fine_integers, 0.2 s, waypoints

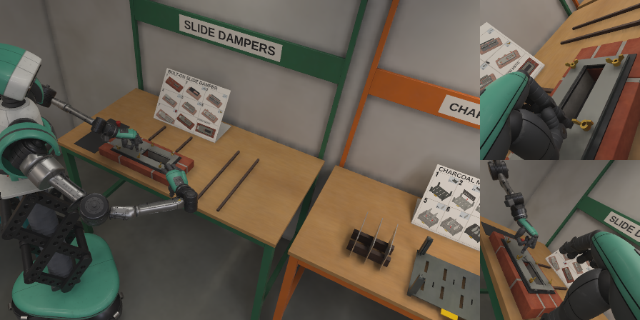R 475 -301 238, -1 65 -76, 0 76 65, 96, tips 15 -8 124, 21 102 125, 4 103 125, -13 103 121, -27 98 105. L 459 115 95, 30 -15 -94, -94 15 -32, 0, tips 21 -44 80, 18 -45 124, 6 -44 74, -10 -40 66, -22 -39 60. Base. Camera 120 -1430 1397, 39 64 -66, 88 -46 8
47494,-30123,23836,59,-29378,-10811,9569,1521,-809,12415,2081,10234,12529,444,10286,12519,-1252,10295,12120,-2722,9832,10539,45874,11538,9514,-19049,22800,-4690,0,2121,-4401,8026,1765,-4546,12366,595,-4382,7431,-978,-3988,6649,-2220,-3877,6004,0,0,0

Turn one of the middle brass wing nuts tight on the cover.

47484,-30101,23839,61,-29377,-10815,9600,1524,-818,12413,2077,10231,12530,444,10353,12520,-1247,10368,12202,-2797,10151,10327,45824,11533,9499,-19002,22820,-4704,0,2124,-4463,8040,1736,-4734,12389,592,-4393,7423,-967,-3983,6659,-2219,-3879,5998,2,2,0
